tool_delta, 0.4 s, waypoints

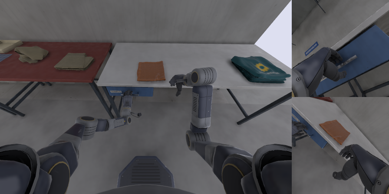R 179 441 409, -1 100 5, -18 -5 98, 66, tips 15 7 124, 21 87 125, 4 87 125, -12 88 121, -28 90 109. L -129 664 546, 2 42 91, -1 91 -42, 39, tips 15 -20 124, 21 -74 125, 4 -74 125, -13 -74 121, -27 -77 109. Base. Head 0 52. Camera 1363, 0 79 62, 100 0 0

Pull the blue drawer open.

R500500500500500500501i500501499m500501500r500500501l501500501 L500498505t500500500i500500500m500500500r500500500l500501500 B500500500 E499500
